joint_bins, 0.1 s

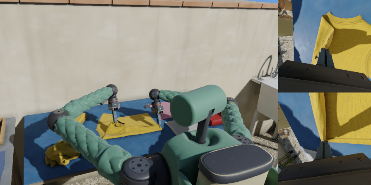R joints 86 42 -89 95 110 -106 -35, 736 -202 844, -49 0 -87, 87 1 -49, 2. L joints 92 30 -93 82 115 -105 -34, 801 108 885, -49 0 -87, 87 1 -49, 3. Torso joints 526. Base. Camera -525 526 1736, 83 -37 -41, -38 -92 5

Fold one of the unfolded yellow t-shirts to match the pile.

130 126 124 124 132 127 126 1 128 125 122 122 132 129 123 8 128 128 128 128
